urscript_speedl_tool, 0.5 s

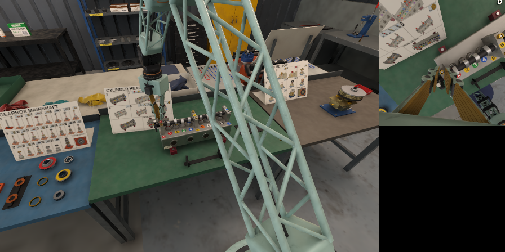R -171 608 740, 0 100 0, 91 0 -41, 19. Base. Head -16 43. Camera 1621, 0 68 73, 100 0 0

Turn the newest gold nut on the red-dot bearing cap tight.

speedl(in_tool([0.000, 0.000, 0.000, 0.00, 0.00, -0.55]), a=5)
rq_move(255)
set_base([0.000, 0.000, 0.000])
set_head([0.00, 0.00])
